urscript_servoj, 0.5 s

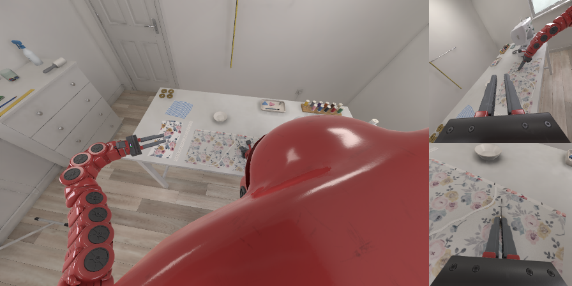R joints 31 -5 26 25 -128 11 -3, 436 -486 16, 69 -29 -67, -39 -92 0, 4. L joints 54 16 -30 6 44 -34 65, 585 -70 306, -15 -97 -19, -89 21 -40, 16. Torso joints 840. Camera 140 -42 844, 44 -32 -84, -59 -81 0
servoj([0.5416, -0.0797, 0.4493, 0.4285, -2.2277, 0.1925, -0.0537]) # right
rq_move(241) # right
servoj([0.9399, 0.2818, -0.5189, 0.1133, 0.7708, -0.5914, 1.1359]) # left
rq_move(203) # left
set_torso([0.840])

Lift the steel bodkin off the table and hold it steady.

servoj([0.5679, -0.0773, 0.5193, 0.4372, -1.9269, 0.2067, -0.1814]) # right
rq_move(255) # right
servoj([0.8432, 0.2567, -0.5106, 0.1306, 0.6681, -0.5949, 0.9353]) # left
